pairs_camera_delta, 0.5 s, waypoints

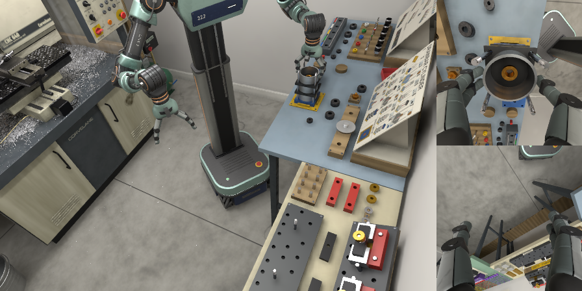R -162 -49 1117, 22 72 66, 89 -42 16, 126, tips 0 -75 146, 12 74 147, -12 74 147. L 422 -340 1377, 15 65 74, -86 -28 42, 87, tips 0 54 146, 12 -50 147, -12 -50 147. Base. Camera 1866, -15 -66 -74

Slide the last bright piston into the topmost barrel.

R: position x=+0 y=-1 z=-1 rotation rx=+0.4 ry=-0.3 rz=+0.3 | L: position x=-8 y=-34 z=-38 grip=+8 thumb thumb_x=+0 thumb_y=+2 thumb_z=+0 index index_x=+0 index_y=-5 index_z=+0 middle middle_x=+0 middle_y=-5 middle_z=+0 | base forward=+0 left=+0 turn_left=-0.1
